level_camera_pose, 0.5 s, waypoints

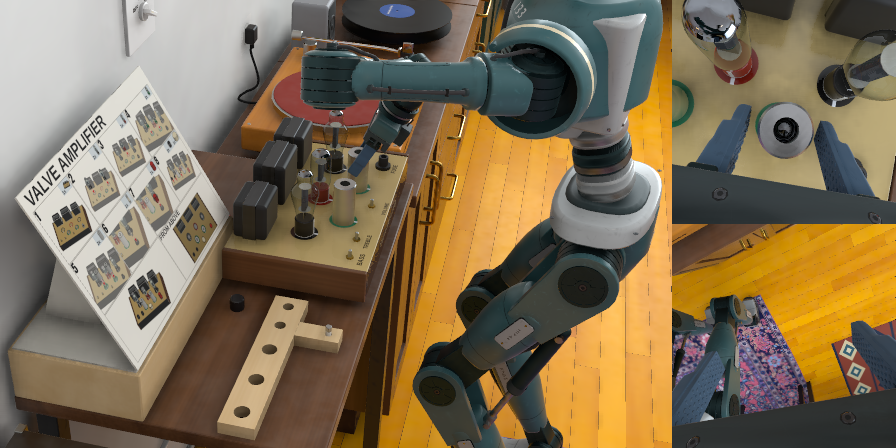R 412 776 2104, 0 100 0, 41 0 91, 110. L 83 960 1662, -45 89 10, 23 0 97, 56. Base. Camera 1848, 2 55 83, 100 -4 0
R603694776500600500541500591110 L521740666455589510523500597056 B500500500

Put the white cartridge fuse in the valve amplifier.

L518716659459591510523500597024
